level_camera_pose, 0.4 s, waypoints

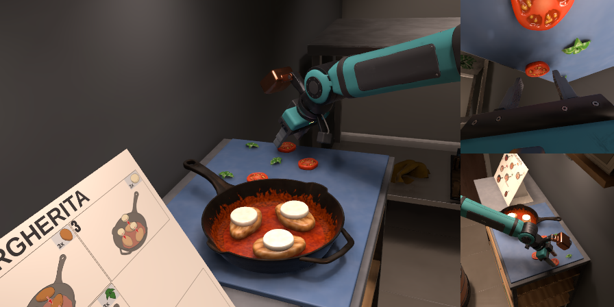R 110 474 1028, -35 79 51, -83 0 -56, 59. Camera 518, -4 44 90, 100 8 0
R527618507465579551417500444059

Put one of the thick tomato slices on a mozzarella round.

R526622508466579551417500444059
